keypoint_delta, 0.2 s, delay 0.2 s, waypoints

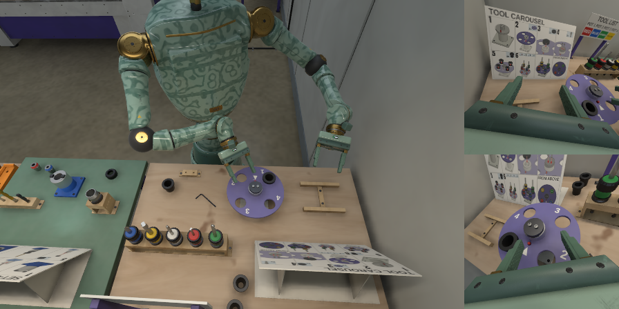R 22 811 495, 40 61 -68, -86 0 -51, 74. L 323 743 484, -30 40 -87, -95 -1 33, 75. Base. Camera 971, -2 81 59, 100 3 0

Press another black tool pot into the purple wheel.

R404517495499500498498500499 L500500500 B500500500
